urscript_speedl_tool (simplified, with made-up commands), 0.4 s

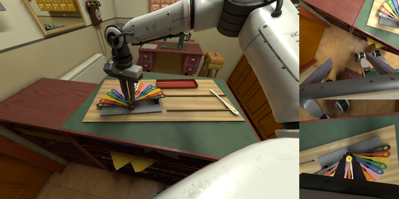R -93 336 354, 0 100 0, -92 0 40, 21. L -408 140 78, 0 100 0, 91 0 41, 128. Base. Head -24 44. Camera 430, 0 69 72, 100 0 0

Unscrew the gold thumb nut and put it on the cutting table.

right: speedl(in_tool([0.000, 0.000, 0.000, 0.01, 0.00, -2.07]), a=5)
right: rq_move(230)
left: speedl(in_tool([0.000, 0.000, 0.000, 0.00, 0.00, 0.00]), a=5)
left: rq_move(0)
set_base([0.000, 0.000, 0.000])
set_head([0.00, 0.00])
